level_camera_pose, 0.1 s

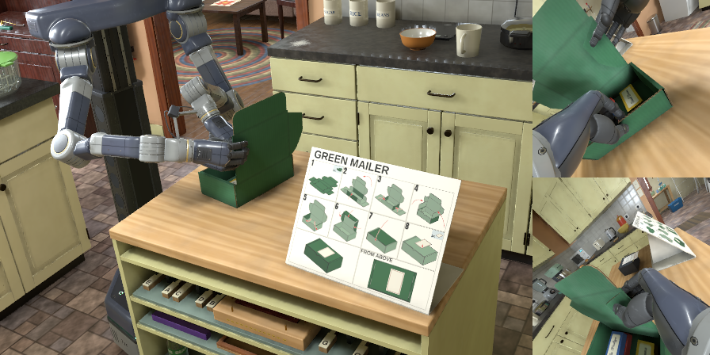R -130 706 1554, 67 26 69, 72 1 -70, 1, tips 16 36 122, 21 53 125, 4 53 124, -12 55 120, -29 52 110. L -196 828 1705, 8 99 -9, -65 12 75, 0, tips 16 -41 124, 21 -52 125, 2 -51 125, -13 -50 121, -28 -51 110. Base. Camera 885, -4 46 89, 100 9 0
R467676638567526569572501430001t500500500i500500500m500500500r500500500l500500500 L451707676508599491435512575000t500500500i500500500m500500500r500500500l500500500 B500500500

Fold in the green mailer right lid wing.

R467676637567526569571502430000t503535482i498472485m501487494r500498500l502497499 L451711676507599492434510575000t507457473i498521489m503512494r501506497l501502499
